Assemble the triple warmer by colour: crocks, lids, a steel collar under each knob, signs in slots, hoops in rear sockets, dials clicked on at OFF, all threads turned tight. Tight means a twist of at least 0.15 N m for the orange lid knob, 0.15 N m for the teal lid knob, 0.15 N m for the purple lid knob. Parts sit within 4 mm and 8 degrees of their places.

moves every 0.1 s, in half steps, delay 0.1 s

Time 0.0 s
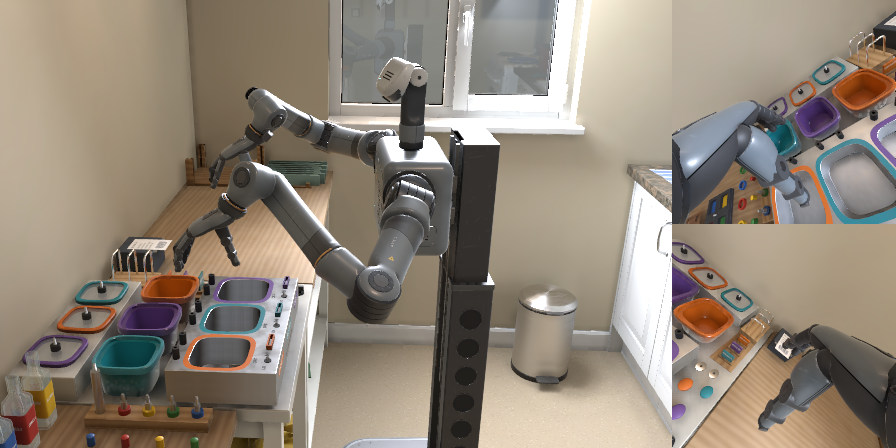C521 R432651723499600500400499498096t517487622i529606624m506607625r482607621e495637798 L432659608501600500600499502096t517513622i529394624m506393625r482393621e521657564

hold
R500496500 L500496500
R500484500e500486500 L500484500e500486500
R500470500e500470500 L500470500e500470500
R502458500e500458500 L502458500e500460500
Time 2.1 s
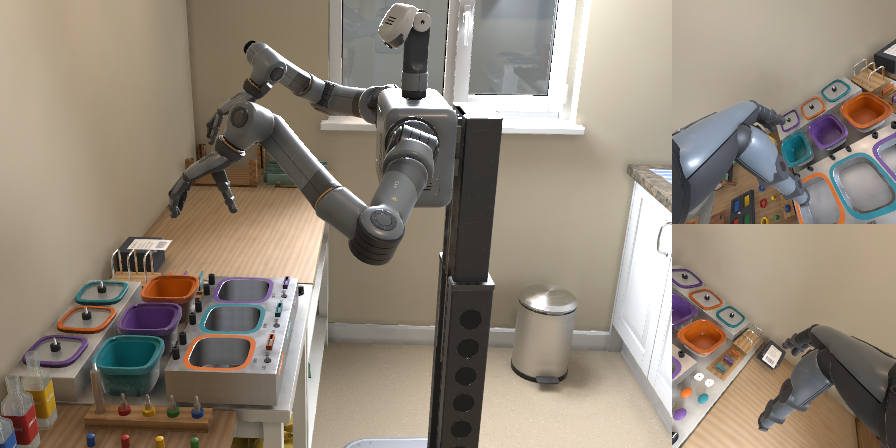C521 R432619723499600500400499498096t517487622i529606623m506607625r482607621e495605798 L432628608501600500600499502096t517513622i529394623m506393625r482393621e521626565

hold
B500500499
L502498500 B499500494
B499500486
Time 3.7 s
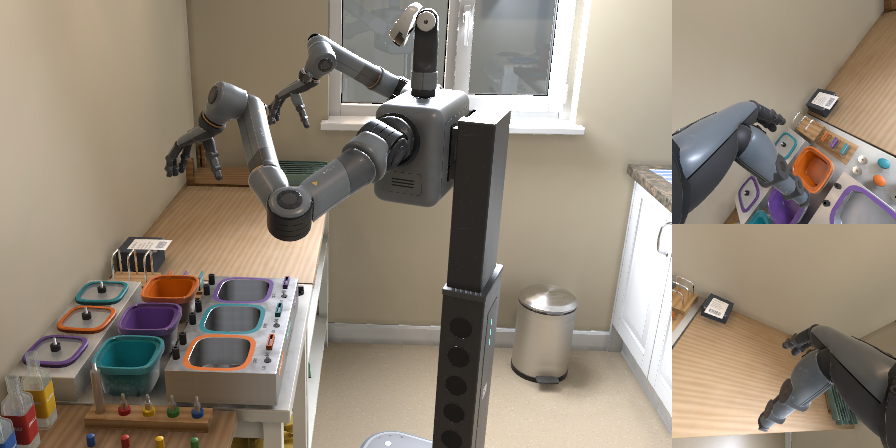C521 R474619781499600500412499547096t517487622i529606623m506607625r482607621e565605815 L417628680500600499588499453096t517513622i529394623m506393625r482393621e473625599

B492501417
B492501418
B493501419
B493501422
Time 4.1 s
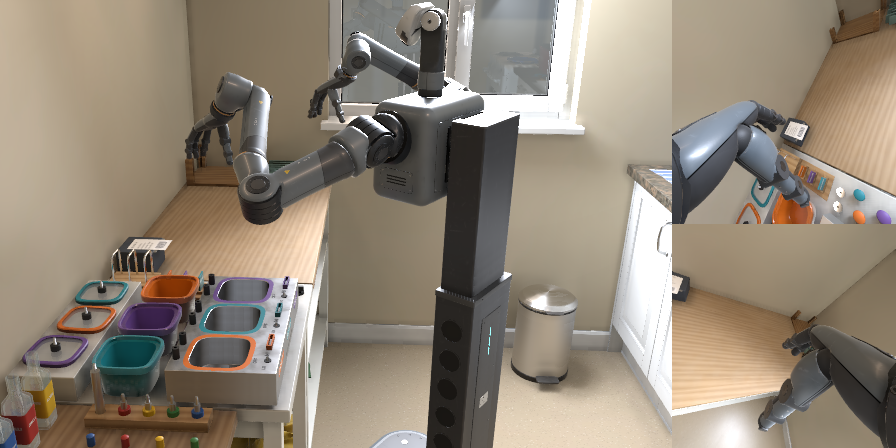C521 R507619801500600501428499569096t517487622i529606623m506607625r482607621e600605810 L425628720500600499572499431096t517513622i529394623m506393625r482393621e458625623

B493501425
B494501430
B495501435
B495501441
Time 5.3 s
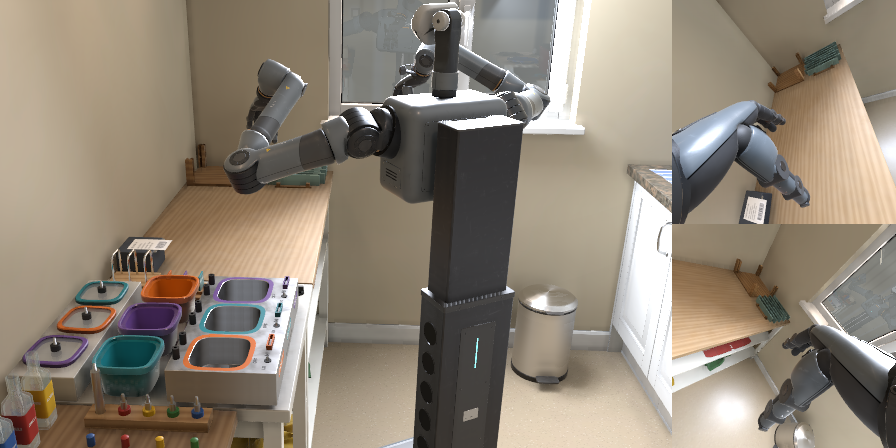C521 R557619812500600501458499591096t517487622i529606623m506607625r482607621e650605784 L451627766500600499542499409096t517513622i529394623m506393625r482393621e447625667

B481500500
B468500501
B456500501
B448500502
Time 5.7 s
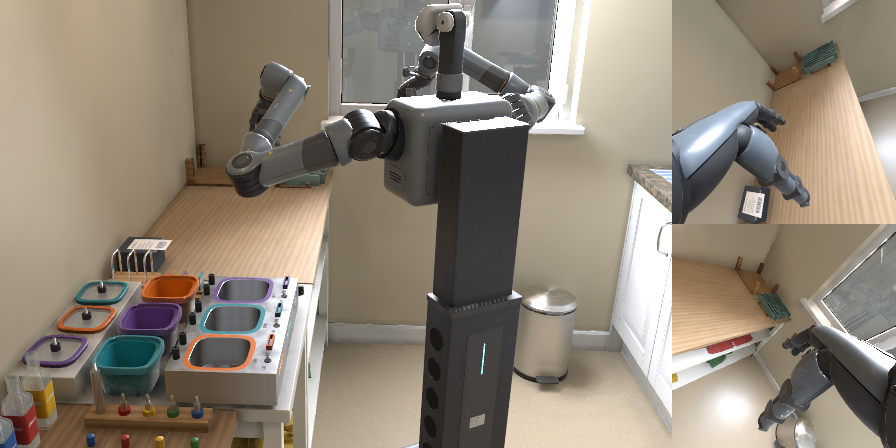C521 R562620802500600500458500591096t517487622i529606623m506607625r482607621e656605772 L456628756500600499542499409096t517513622i529394623m506393625r482393621e452625656

B442500502
B437500501
B436500500
B437500500
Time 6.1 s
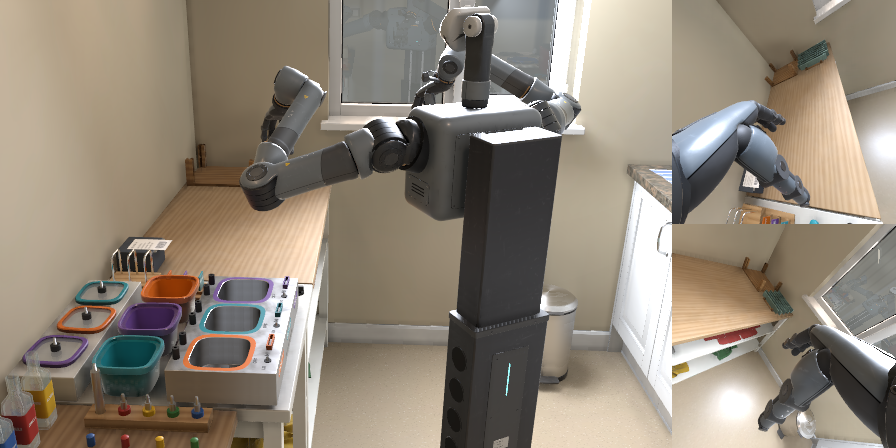C521 R573619776500600501458499591096t517487622i529606623m506607625r482607621e667605748 L467628730500600499542499409096t517513622i529394623m506393625r482393621e463625631

B441500500
B446500500
B456500499
B466500499
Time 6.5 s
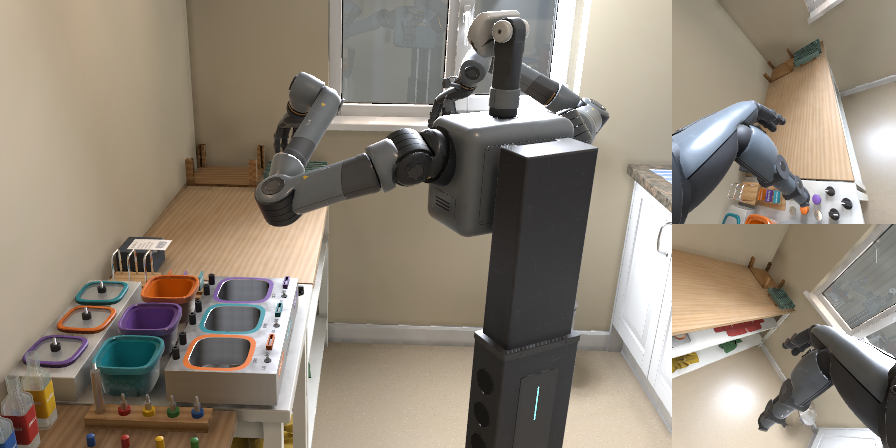C521 R584618754500600501458499591096t517487622i529606623m506607625r482607621e677605727 L478627708500600500542500409096t517513622i529394623m506393625r482393621e473625610

R497504510 B477500500
B489500500
hold
hold
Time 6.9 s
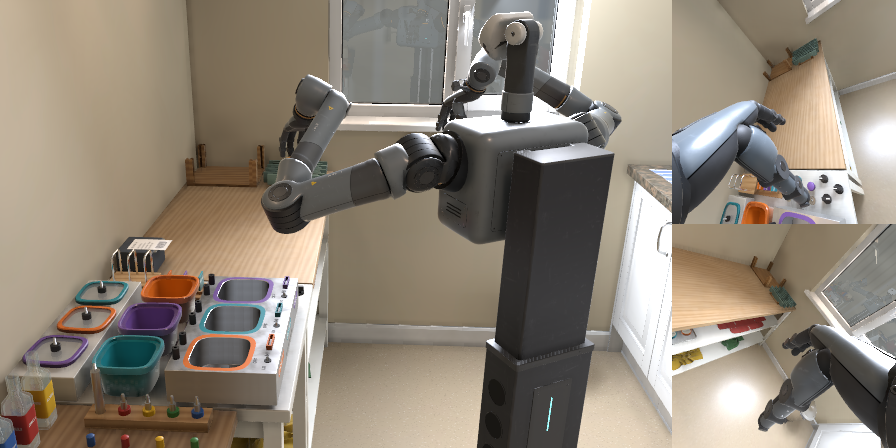C521 R586619749500600501458499591096t517487622i529606623m506607625r482607621e679605721 L480627703500600499542500409096t517513622i529394623m506393625r482393621e476626604

hold
hold
hold
hold
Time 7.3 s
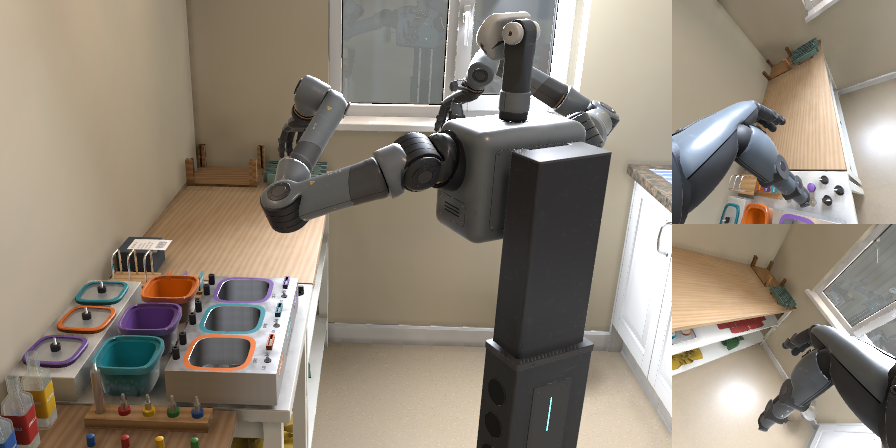C521 R586619750500600501458499591096t517487622i529606623m506607625r482607621e679605721 L480628704500600499542499409096t517513622i529394623m506393625r482393621e476625605

hold
hold
hold
hold
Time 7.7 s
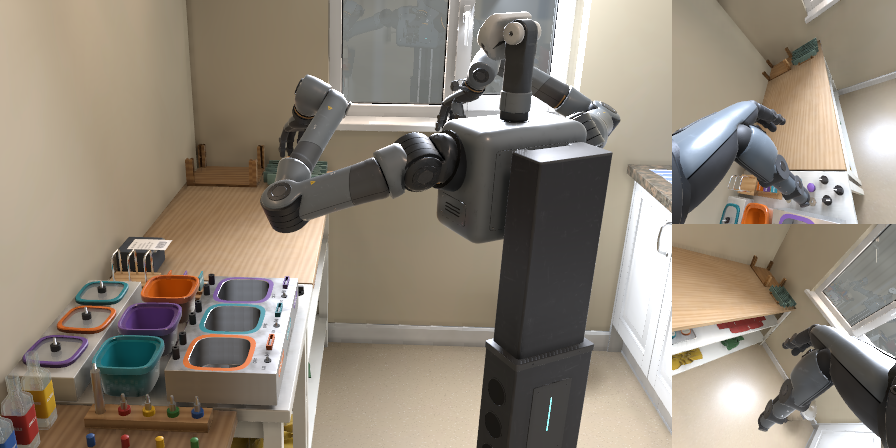C521 R586619750500600501458499591096t517487622i529606623m506607625r482607621e679605721 L480628704500600499542499409096t517513622i529394623m506393625r482393621e476625605

hold
Lr501516502
Lr504543493
Lr505562466
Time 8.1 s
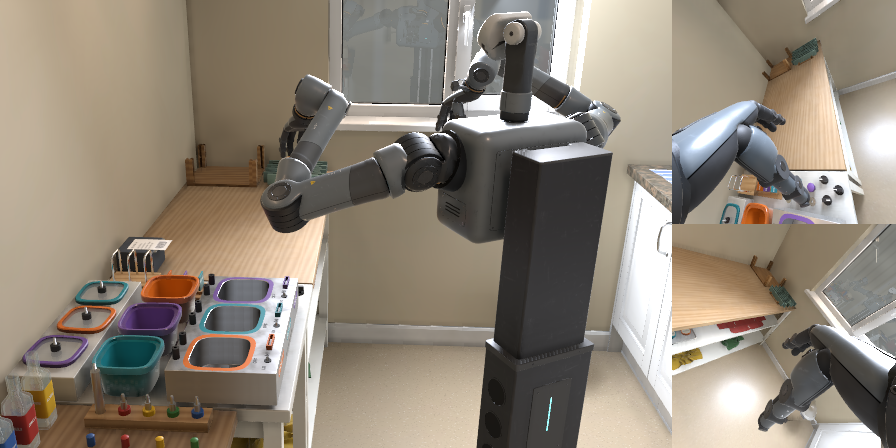C521 R586619750500600501458499591096t517487622i529606623m506607625r482607621e679605721 L480627704500600499542499409096t517513622i529394623m506393625r485423620e476625605

Lr503549448
Lr501524457
Lr500505479
Lr500501493
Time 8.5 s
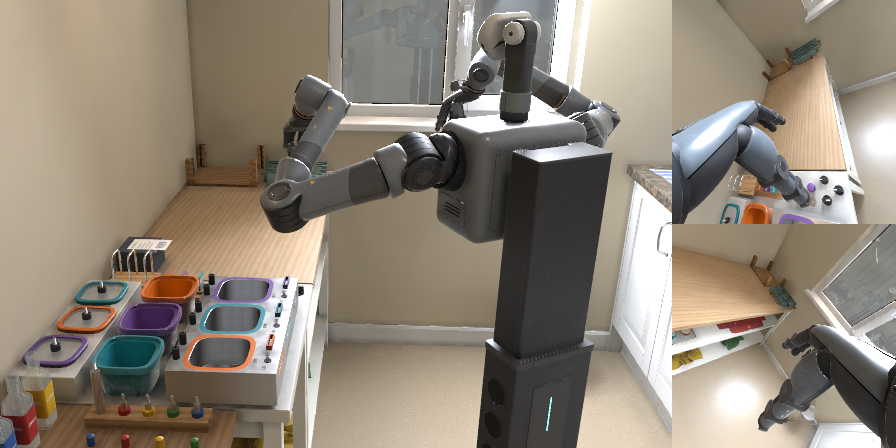C521 R586619750500600501458499591096t517487622i529606623m506607625r482607621e679605721 L480628704500600499542499409096t517513622i529394623m506393625r487460572e476625605

Lt500499501i500501501m500502500r500500495
R508488503500502500500 L491492491500496500500t500493502i499507501m500507500
R519474507500504500500 L477486478500492500500t500489502i499511501m500512500
R546470515500510500500 L458494459502484502500t500490501i499514500m500512500
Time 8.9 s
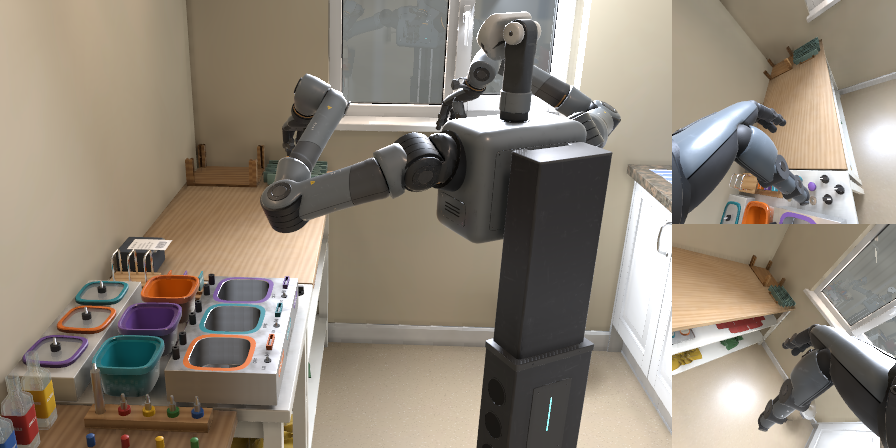C521 R588616751500600501459499591096t517487622i529606623m506607625r482607621e680604721 L478626702500600499544499410090t517507623i528401625m506400625r487460567e476625603

R573478525500516500500 L440510442502476502500t500489500i499512500m500512500
R590492532500520500500 L431522433502474502500t500490500i499512500m500512500
R596504535500520500500e567486447 L429532433502472502500t500489500i499513500m500512500
R594514534500520500500 L429538435500472502500t500487500i499512500m500512500
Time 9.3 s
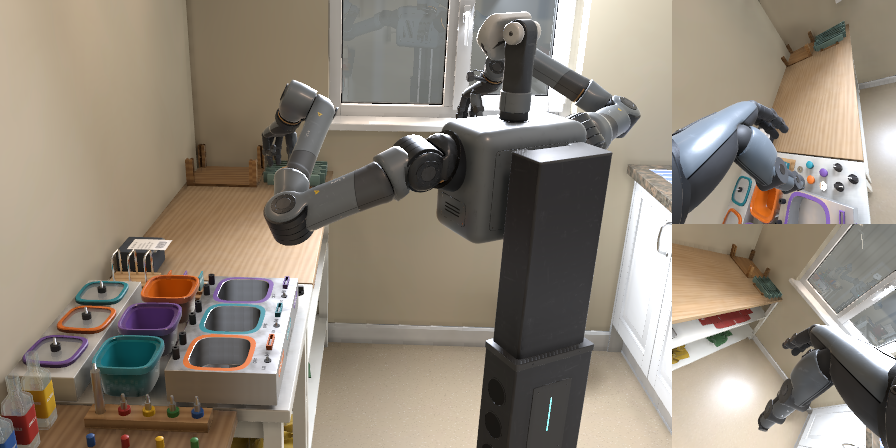C521 R605614757499600501472499596096t517487622i529606623m506607625r482607621e693600712 L464630688499600501560502420062t517494624i527417625m506415625r487460567e480630591

R594520536500520500500 L427542434500472502500t500489500i499512500m500512500
R592524536500520500500 L429546435500474502500t500490500i500505500m500511500
R590528534500520498500e543478440 L431546435499474504500t500491500i500505500m500505500
R588532532502520498500e534496449 L431548435501472504500t500499500i500502500
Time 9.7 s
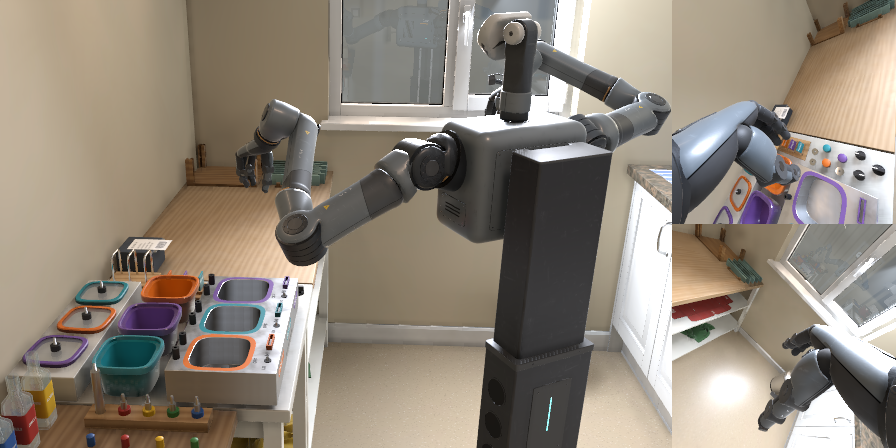C521 R625619765499600501487499599096t517487622i529606623m506607625r482607621e705594698 L448639674497600501575503434038t517482624i526427625m506428625r487460567e487636580

R588538534500520500500e529520458 L431548437502474502500t501486497i499510498m500508497r500500498
R586546533500520500500e521538469 L433550437500474502500t500498500i500501500m500501500r500499500
R584552533500518498500 L432552439499474504500t500489498i500504499m500505499r500500499
R571554527500516498500 L434554440501474504500t499504501i500496501m500497501r500500501
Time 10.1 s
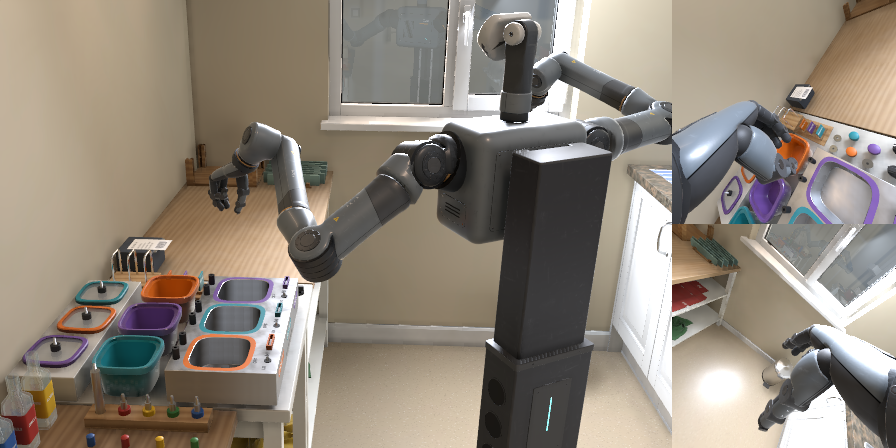C521 R644628772499600501501499600096t517487622i529606623m506607625r482607621e710601690 L433650660495600501586505450026t517475623i525432624m506431624r487459566e494641573

R554554520500512498500 L434554440502474502500m500498501
R531542511500508498500 L434554440502476502500
R514528504 L434556440500476502500
R504514501 L436558442500476502500i500499500e513508494
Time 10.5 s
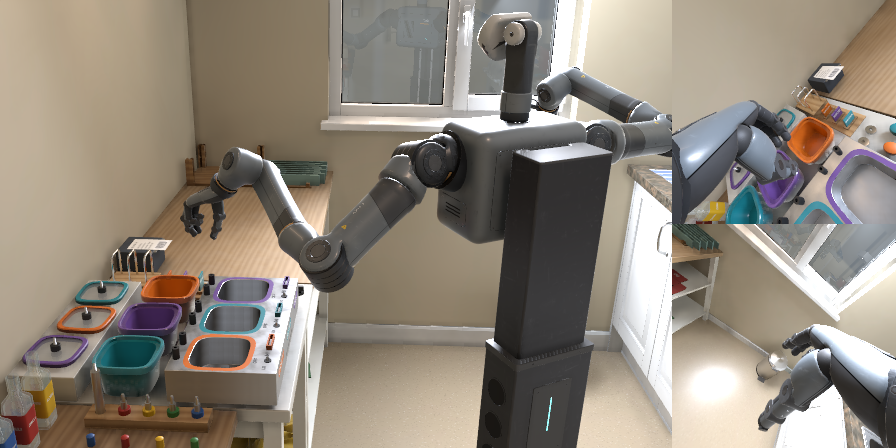C521 R652638775500600501507499600096t517487622i529606623m506607625r482607621e711606686 L417664646494600501595506469032t516478624i526430625m506429625r487460566e498644571

R500506500 L436560442501474504500e511508496
L438562442501476504500
L442564445502478502500
L443566447502478502500
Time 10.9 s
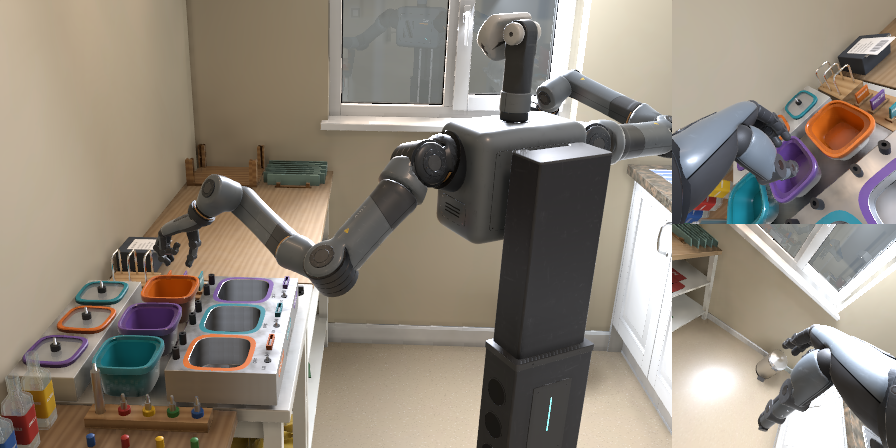C521 R652638775500600501507499600096t517487622i529606623m506607625r482607621e712606686 L405675635492600501598508484032t516478624i526429625m506429625r487460566e500647571

L445570449502478502500
L454570459500482502500
L464568468500486502500
L479550481500492502500
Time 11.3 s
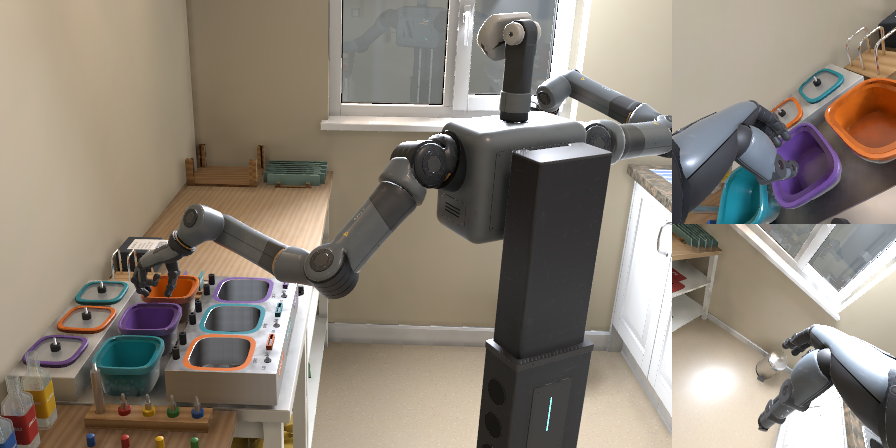C521 R652638775500600501507499600096t517487622i529606623m506607625r482607621e712606686 L395691625491600500600509498032t516478624i526429625m506429625r487460566e500650576

L491532491500496502500
L496514497
hold
hold
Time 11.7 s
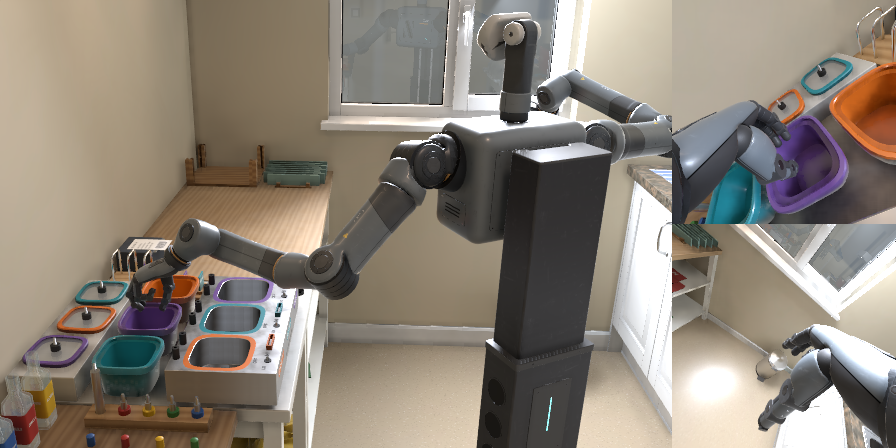C521 R652638775500600501507499600096t517487622i529606623m506607625r482607621e712606686 L394695624490600500600510500032t516478624i526429625m506429625r487460566e500651577

hold
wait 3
L500520500
L498542500502498500500
L498558500
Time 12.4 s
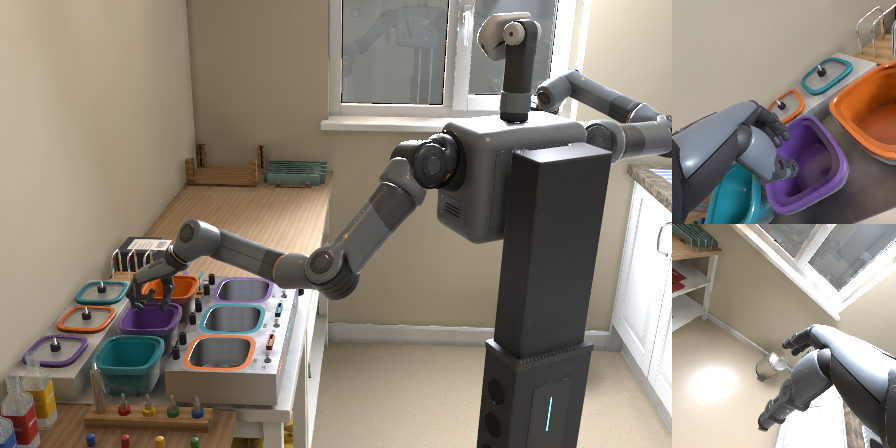C521 R652638775500600501507499600096t517487622i529606623m506607625r482607621e712606686 L394699624490600500600510500032t516478624i526429625m506429625r487460566e501652578

L498560500e504510513
L500546500e502506510
L502528500e503504507
L502512500
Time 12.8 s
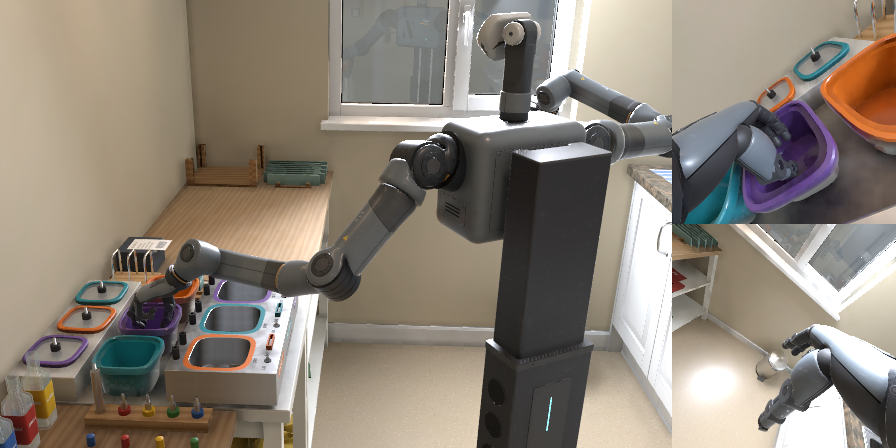C521 R652638775500600501507499600096t517487622i529606623m506607625r482607621e712606686 L393709624490600500600510501032t516478624i526429625m506429625r487460566e502654581

hold
L500500500
hold
Lt500503500i500498500m500497500
L500502500t501510500i501492500m500492500
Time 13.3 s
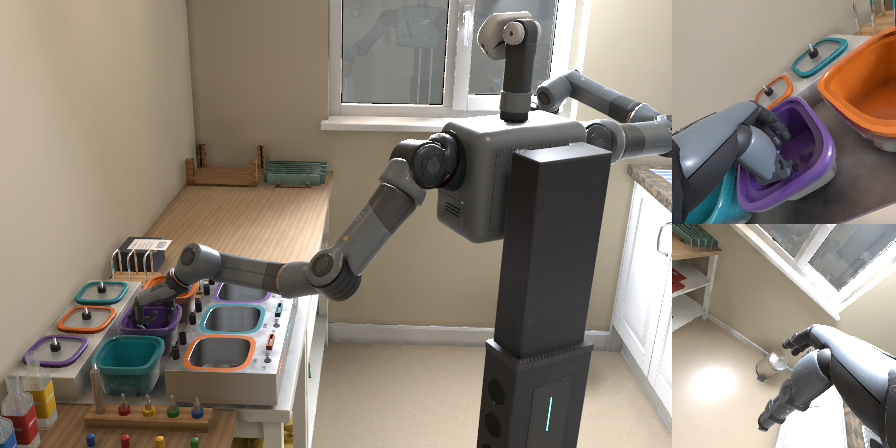C521 R652638775500600501507499600096t517487622i529606623m506607625r482607621e712606686 L393710624490600500600510501032t517478624i526429625m506429625r487460566e502654581

L500504500t501517500i501487500m500487500
Lt501524499i502483500m500484500
Lt501530497i502482500m500481499
Lt501535495i502483500m500470499
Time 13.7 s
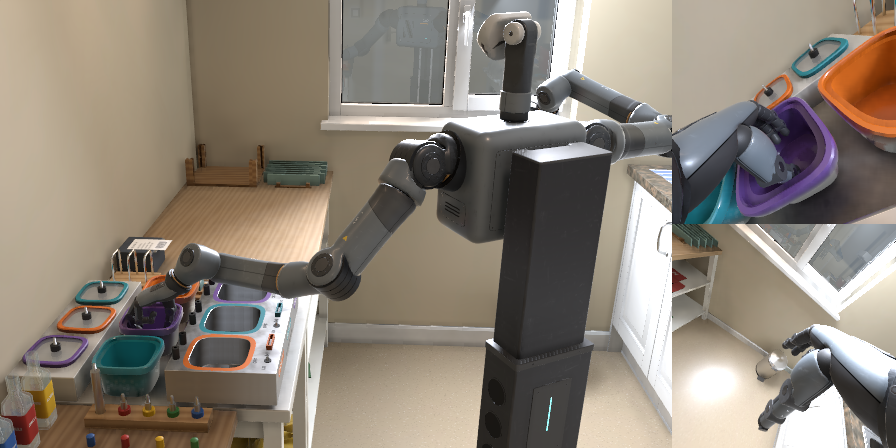C521 R652638775500600501507499600096t517487622i529606623m506607625r482607621e712606686 L393710624490599500599510501052t517487624i527411625m506424624r487460566e502654581

Lt502542490i501487500m500460497
Lt502542488i501487499m500455495
L498502500t503544485i501485496m500453491
Lt503545482i502482494m500451487
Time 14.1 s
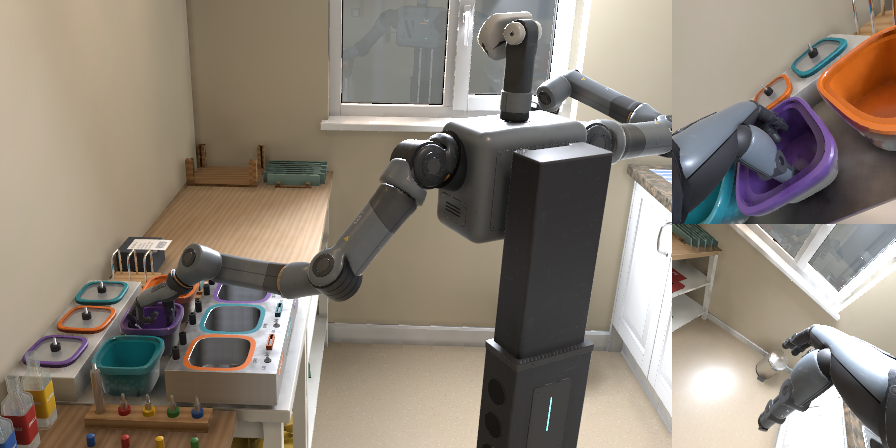C521 R652638775500600501507499600096t517487622i529606623m506607625r482607621e712606686 L394710624490600500600510501064t516492627i528406627m506415628r487460566e502654581

Lt504548480i502481493m500450484
Lt504552478i502481493m500452484
L498498500t504554477i502480492
R500500500 L500480500t505555477i502480492
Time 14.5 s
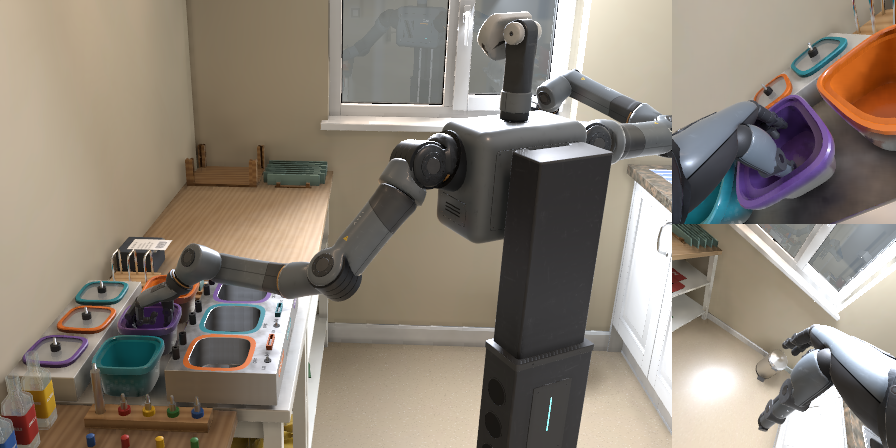C521 R652638775500600501507499600096t517487622i529606623m506607625r482607621e712606686 L393710624491600500600509501066t517488627i528402626m506409628r487460566e501654581

L500458500i502479491
L502432502t506555478i502478491
L508416503i503477490
L517402509t507554478i503475489
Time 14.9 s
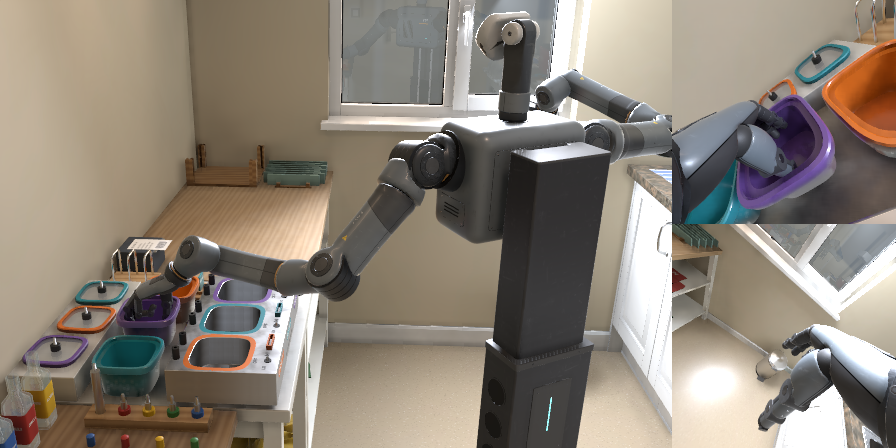C521 R651638775500600501507499600096t517487622i529606623m506607625r482607621e712606686 L394701624491600500600509501066t518488627i528402626m506409628r487460566e501652578

L526396516500502502500i503474488
L541404526i503473487
L555414535500502500500i503472487e503488480
L568428545500504500500i503472486e505492482
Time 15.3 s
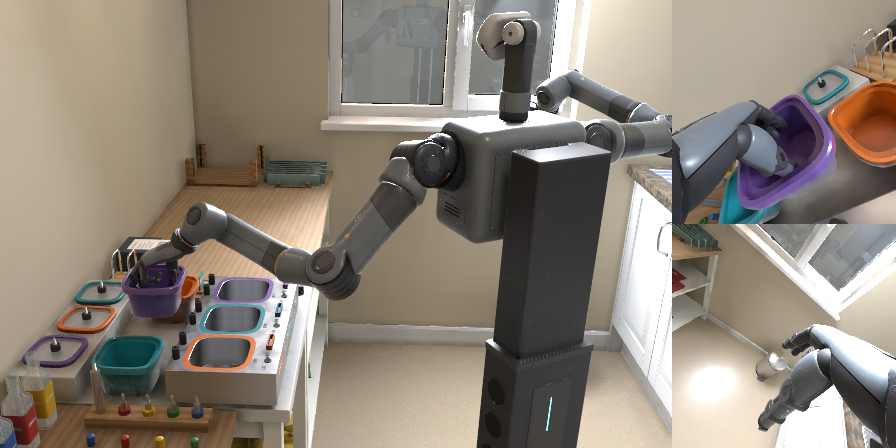C521 R651638775500600501507499600096t517487622i529606623m506607625r482607621e712606686 L400681628490599500599510500066t520487627i528401626m506408628r487460566e502649573

L579444550t505554479i503472486m500457484
L587464556500504498500i503471485
L590480558500504498500
L590496558500504500500e516514502
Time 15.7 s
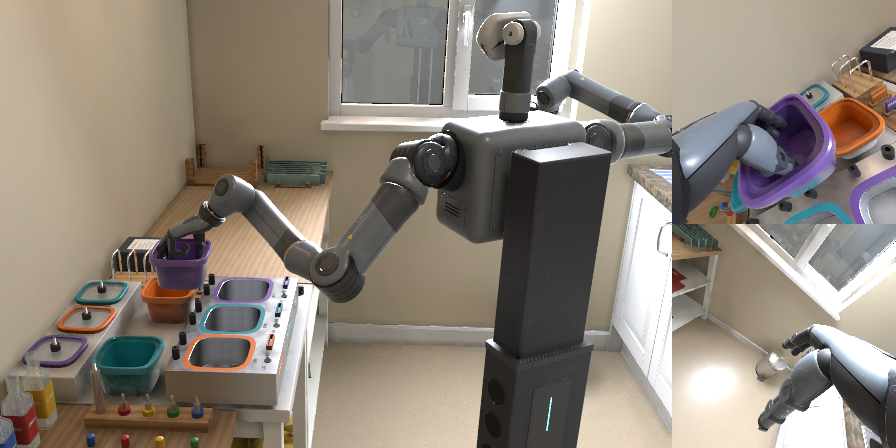C521 R652638775500600501507499600096t517487622i529606623m506607625r482607621e712606686 L417671639490599501599510497066t521487627i528401626m506408628r487460566e505651572

L589508556500504500500t504554480i503471484m500458484e516514502
L589522554500504498500t504553480i503470484e517518507
L585534553500504498500e519520509
L568544545t503554480i503469483e519518509
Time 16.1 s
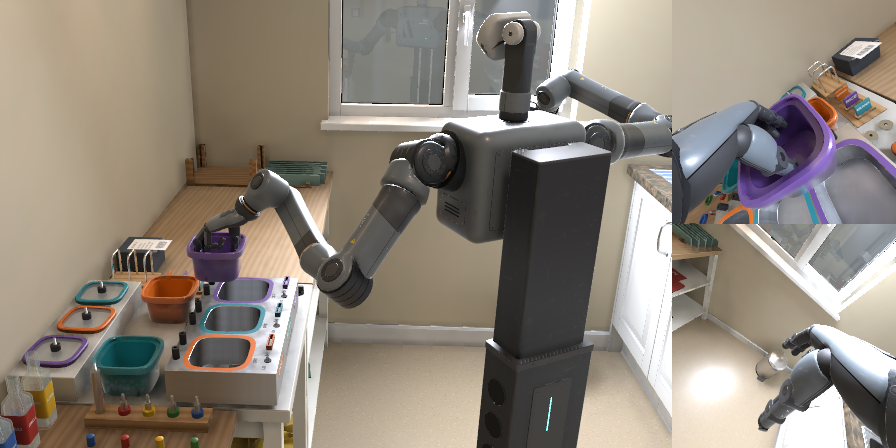C521 R652638775500600501507499600096t517487622i529606623m506607625r482607621e712606686 L436675651490599501599510495065t521486627i528401626m506409628r487460566e509655573

L553548534500502500500i503469483
L531538521i503468482
L513524508
L504510501
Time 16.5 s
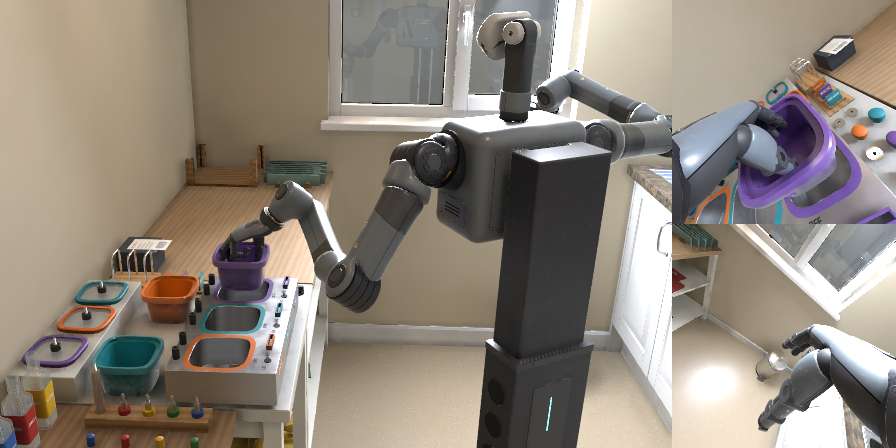C521 R652638775500600501507499600096t517487622i529606623m506607625r482607621e712606686 L446685658490599500599510494065t521487627i528401626m506408628r487460566e512657574

Lt502553481i504467482
hold
Li504467481
Li504467481
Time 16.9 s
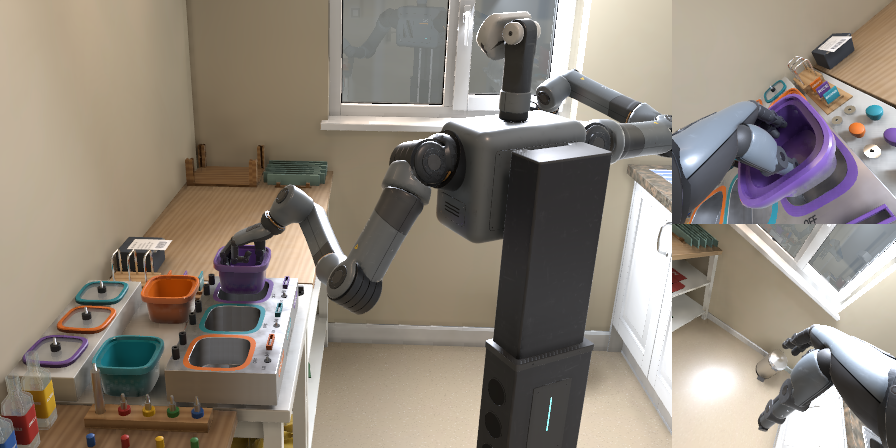C521 R652638775500600501507499600096t517487622i529606623m506607625r482607621e712606686 L446686657490600500599510494063t521484627i528400625m506408628r487460566e512658574

Li504467481
Lt501555480i504466480
Li504466480
hold
Lt501553481i504466480
Lt501553481i504466480
Lt501552481
Lm500458484
Lt501554481
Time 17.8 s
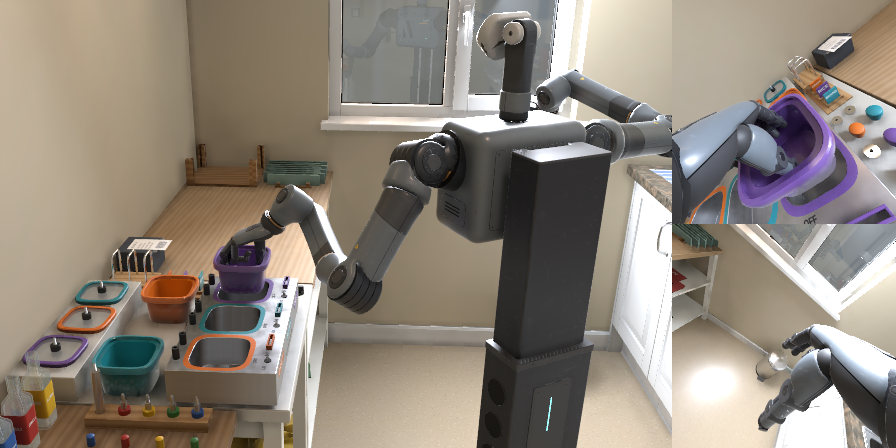C521 R651638775500600501507499600096t517487622i529606623m506607625r482607621e712606686 L446686657490600500599510493066t520486627i528400625m506407628r487460566e512658574

hold
Li504466480
Li504466480
L502502500500502500500
L502522498499502496500
